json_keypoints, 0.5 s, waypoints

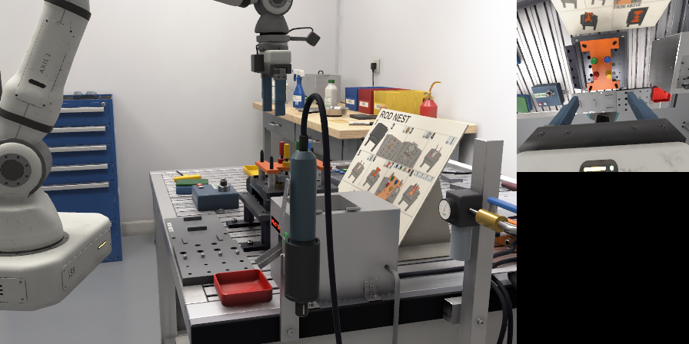R 551 170 1086, 1 0 -100, 33 -94 0, 90. Camera 627 -976 1190, -9 97 -21, 100 9 -1
{"arm": {"points": [550.4, 170.0, 1205.7, 532.6, 222.1, 1085.7, 569.4, 118.4, 1085.7]}}

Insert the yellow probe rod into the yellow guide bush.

{"done": true}
